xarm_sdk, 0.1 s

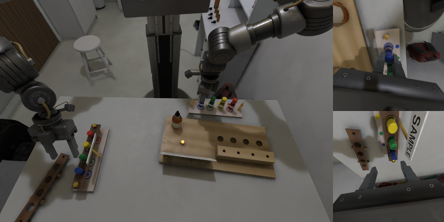R 625 -394 156, 49 -2 -87, 4 100 0, 62. L 392 140 89, 0 0 -100, -85 52 0, 19. Base. Camera 819 -66 666, -54 4 -84, 10 100 -1
right.set_servo_cartesian([624.7, -394.4, 156.1, 179.7, 29.5, 177.7])
right.set_gripper_position(478)
left.set_servo_cartesian([392.4, 139.8, 88.7, -179.9, 0.1, -121.6])
left.set_gripper_position(147)
base.move(0.0, 0.0, 0.0)

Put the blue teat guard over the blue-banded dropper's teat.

right.set_servo_cartesian([645.2, -442.9, 141.5, 180.3, 25.8, 170.0])
left.set_servo_cartesian([392.4, 139.7, 87.6, -179.8, 0.0, -121.5])
left.set_gripper_position(0)
base.move(0.1, 0.0, 0.0)
